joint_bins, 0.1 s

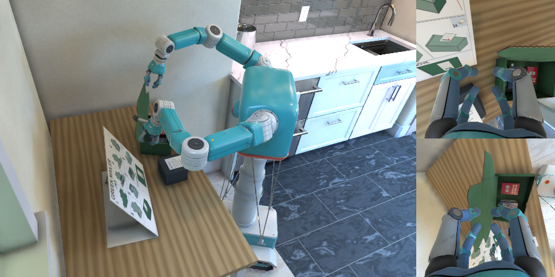R joints 119 28 -93 62 109 -77 -85, 579 -26 1118, 32 4 -95, -75 63 -23, 30, tips 0 -22 123, 22 0 123, 0 21 123, -21 0 123. L joints 75 65 -63 110 75 -73 -151, 529 232 980, 41 -14 -90, 74 -52 42, 40, tips 0 27 123, 26 0 123, 0 -27 123, -26 0 123. Torso joints 420. Base. Camera 161 1305 1870, 7 -78 -62, -99 -14 7

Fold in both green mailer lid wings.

126 119 130 108 128 124 117 61 128 128 128 128 128 128 128 128 128 128 128 128 130 122 128 114 130 129 119 82 128 128 128 128 128 128 128 128 128 128 128 128 128 128 128 128
